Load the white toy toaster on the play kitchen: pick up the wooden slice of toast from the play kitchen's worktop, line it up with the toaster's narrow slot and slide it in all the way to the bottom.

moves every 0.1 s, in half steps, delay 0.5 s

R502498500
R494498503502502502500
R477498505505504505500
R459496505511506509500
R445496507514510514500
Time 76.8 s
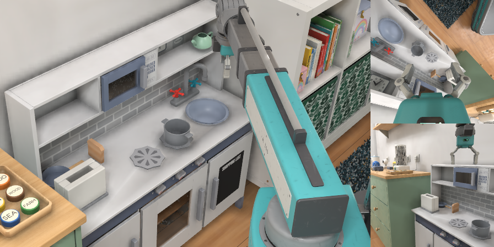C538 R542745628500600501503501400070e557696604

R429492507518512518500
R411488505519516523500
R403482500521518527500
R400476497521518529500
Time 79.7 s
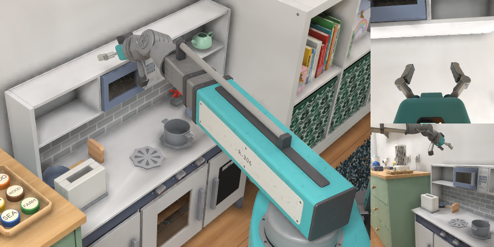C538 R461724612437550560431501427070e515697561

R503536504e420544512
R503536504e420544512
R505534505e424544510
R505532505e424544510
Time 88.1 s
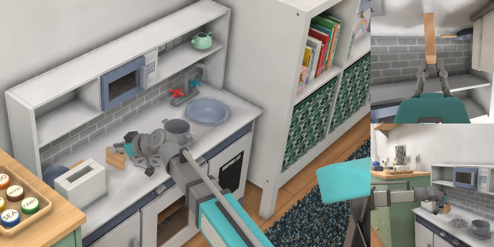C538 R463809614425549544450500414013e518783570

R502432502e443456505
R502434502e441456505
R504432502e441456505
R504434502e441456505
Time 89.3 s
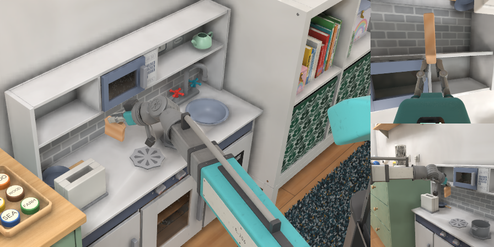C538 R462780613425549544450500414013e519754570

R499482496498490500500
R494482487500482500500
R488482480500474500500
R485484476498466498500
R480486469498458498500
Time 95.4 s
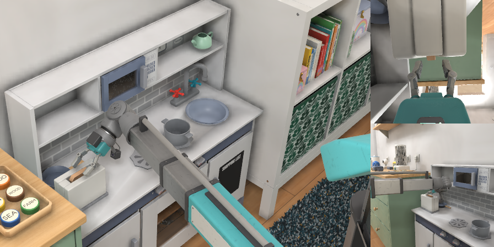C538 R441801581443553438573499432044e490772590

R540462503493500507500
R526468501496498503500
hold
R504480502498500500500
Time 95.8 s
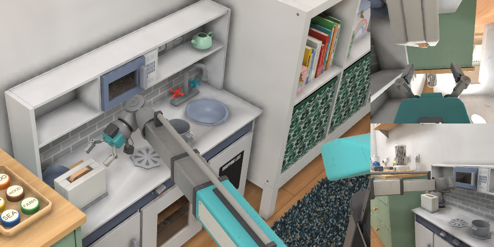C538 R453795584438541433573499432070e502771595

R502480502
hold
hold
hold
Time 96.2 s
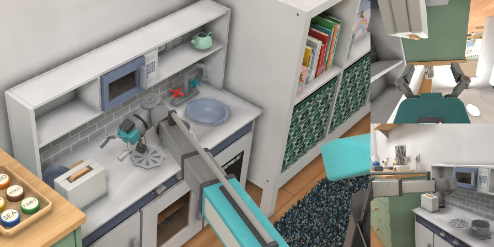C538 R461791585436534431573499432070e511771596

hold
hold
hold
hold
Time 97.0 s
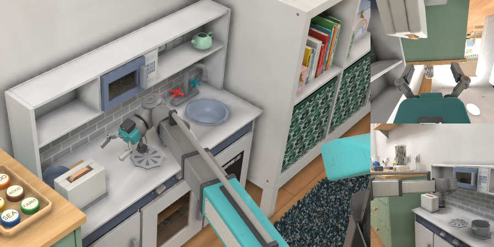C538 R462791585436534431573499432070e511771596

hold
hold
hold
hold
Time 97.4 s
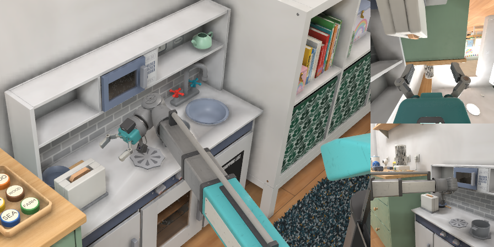C538 R462791585436534431573499432070e511771596

done
